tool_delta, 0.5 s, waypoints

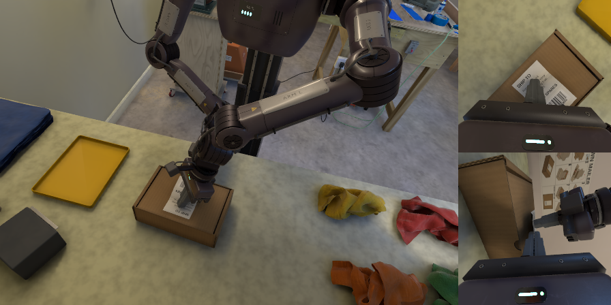R -29 644 466, -29 18 -94, -5 -98 -17, 0. L -49 649 392, -35 93 -14, -38 0 92, 0. Base. Camera 741, 9 74 67, 99 -12 0

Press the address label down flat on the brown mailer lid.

R501501498500500500513 L498499504500500500500 B500501500
